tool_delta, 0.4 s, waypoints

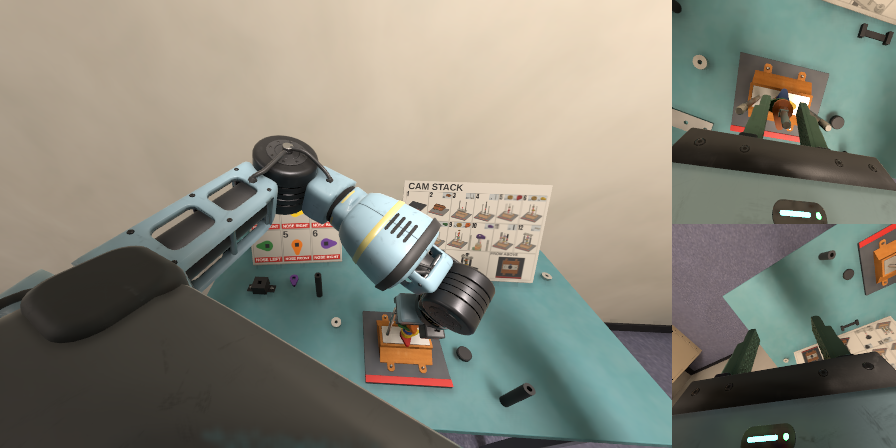R 503 278 136, 0 100 0, -95 0 30, 70. L 167 469 238, 1 94 34, 100 1 -5, 36. Base. Camera 597, 0 65 76, 100 0 0

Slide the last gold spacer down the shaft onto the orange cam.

R500500500 L510497475499498500503 B500500500
